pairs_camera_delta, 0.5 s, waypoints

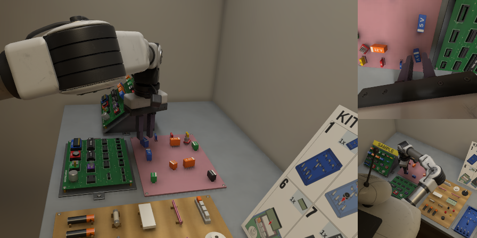R -96 42 849, -8 91 41, -82 18 -55, 21. Camera 1293, 7 -91 -41

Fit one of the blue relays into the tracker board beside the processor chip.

position x=-2 y=+20 z=+11 rotation rx=+0.0 ry=+1.0 rz=+0.3
